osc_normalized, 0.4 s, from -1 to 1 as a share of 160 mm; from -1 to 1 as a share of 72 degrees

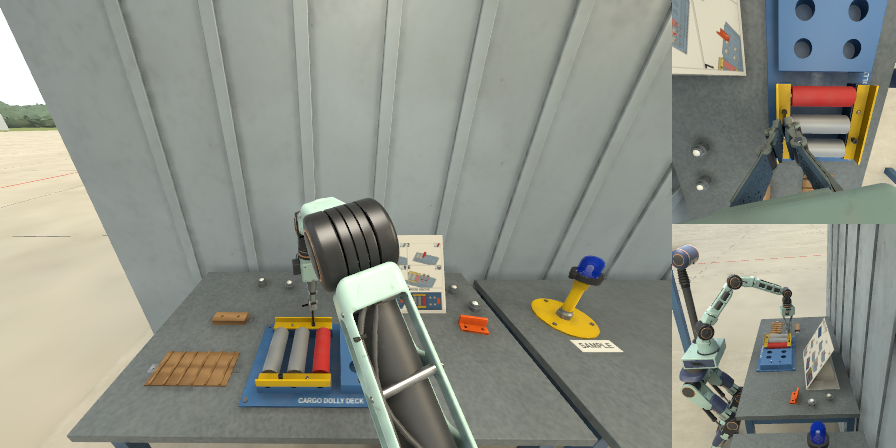R 561 211 140, 0 0 -100, -96 -27 0, 5. Base. Camera 12 135 664, 91 0 -41, 0 -100 0

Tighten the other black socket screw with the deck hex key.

[0.001, -0.002, -0.002, -0.001, 0.000, -0.056, 1.00, 0.000, 0.000, 0.000]
